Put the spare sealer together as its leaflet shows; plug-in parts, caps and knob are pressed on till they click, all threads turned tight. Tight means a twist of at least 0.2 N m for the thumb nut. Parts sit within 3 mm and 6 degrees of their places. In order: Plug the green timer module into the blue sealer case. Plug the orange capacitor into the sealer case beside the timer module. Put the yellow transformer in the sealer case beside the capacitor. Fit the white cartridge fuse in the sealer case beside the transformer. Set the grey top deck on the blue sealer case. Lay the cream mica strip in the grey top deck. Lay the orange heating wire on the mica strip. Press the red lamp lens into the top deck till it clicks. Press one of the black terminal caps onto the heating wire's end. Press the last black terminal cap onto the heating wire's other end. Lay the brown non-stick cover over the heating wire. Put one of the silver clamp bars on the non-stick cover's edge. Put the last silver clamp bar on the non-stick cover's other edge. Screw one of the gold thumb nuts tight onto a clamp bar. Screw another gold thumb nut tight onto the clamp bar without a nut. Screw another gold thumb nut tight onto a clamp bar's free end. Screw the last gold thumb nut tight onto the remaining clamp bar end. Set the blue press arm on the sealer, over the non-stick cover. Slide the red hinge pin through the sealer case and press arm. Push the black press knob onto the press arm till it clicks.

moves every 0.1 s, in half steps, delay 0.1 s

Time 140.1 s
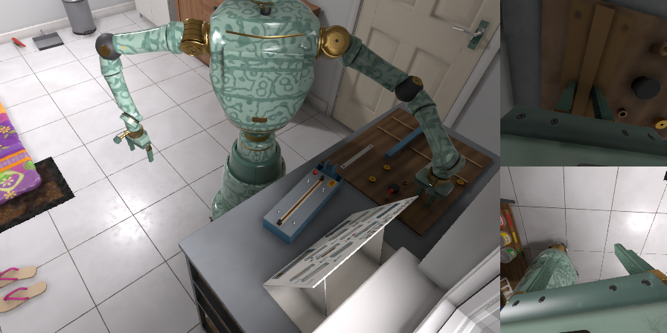C547 R387781528500600500418500557110e379654540 L666746444500600501434500575033e646669510

hold
hold
hold
hold
L500490500
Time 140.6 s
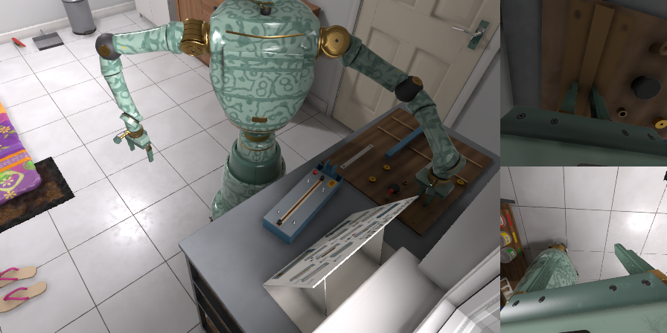C547 R387781528500600500418500557110e379654540 L666746444500600501434499575023e646669510

L497474500
L486450499498500499500
L469430500
L445418507500498500500
